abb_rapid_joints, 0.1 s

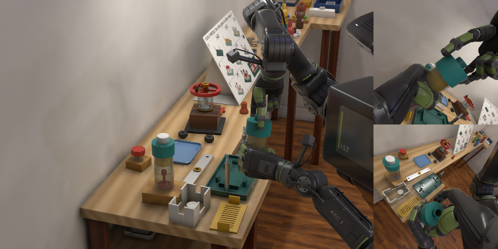R joints 147 18 -114 95 -40 109 4, 361 -102 296, 20 20 -96, -47 -84 -27, 74, tips 15 2 124, 24 91 126, 7 91 126, -10 41 63, -22 40 57. L joints 54 29 -62 123 44 -23 100, 363 -132 215, -34 -94 -9, -92 35 -16, 9, tips 15 -26 122, 20 -57 124, 5 -42 118, -12 -49 119, -28 -63 108. Torso joints 397. Base. Camera 1237 1074 978, -44 -79 -43, -87 50 -1
T_ROB_R: MoveAbsJ [147.3,18.4,-113.9,95.1,-39.8,108.6,4.3], vmax, fine, tool0;
T_ROB_R: g_MoveTo 74.4;
T_ROB_R: Set_thumb [14.5,1.5,124.5];
T_ROB_R: Set_index [24.0,90.8,125.6];
T_ROB_R: Set_middle [6.8,91.0,125.7];
T_ROB_R: Set_ring [-9.7,41.3,63.2];
T_ROB_R: Set_little [-21.9,39.9,57.2];
T_ROB_L: MoveAbsJ [54.4,28.5,-62.5,123.1,44.2,-22.7,100.5], vmax, fine, tool0;
T_ROB_L: g_MoveTo 9.1;
T_ROB_L: Set_thumb [14.9,-25.7,121.8];
T_ROB_L: Set_index [20.2,-57.3,124.1];
T_ROB_L: Set_middle [5.1,-42.3,118.2];
T_ROB_L: Set_ring [-11.8,-48.8,119.5];
T_ROB_L: Set_little [-27.8,-62.9,108.1];
Set_torso [397.0];
Set_base [0.0,0.0,0.0];

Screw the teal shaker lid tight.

T_ROB_R: MoveAbsJ [148.4,19.3,-110.7,98.0,-46.0,109.6,-7.9], vmax, fine, tool0;
T_ROB_R: g_MoveTo 73.2;
T_ROB_R: Set_thumb [14.7,2.1,124.6];
T_ROB_R: Set_index [24.2,90.7,125.6];
T_ROB_R: Set_middle [6.7,91.3,125.7];
T_ROB_R: Set_ring [-9.7,41.3,64.1];
T_ROB_R: Set_little [-21.5,39.5,58.5];
T_ROB_L: MoveAbsJ [54.5,28.5,-62.4,123.1,44.2,-22.9,100.5], vmax, fine, tool0;
T_ROB_L: g_MoveTo 0.0;
T_ROB_L: Set_thumb [16.2,-59.6,110.3];
T_ROB_L: Set_index [19.8,-40.9,118.5];
T_ROB_L: Set_middle [5.0,-42.1,118.0];
T_ROB_L: Set_ring [-12.3,-47.5,119.3];
T_ROB_L: Set_little [-27.4,-60.2,107.8];
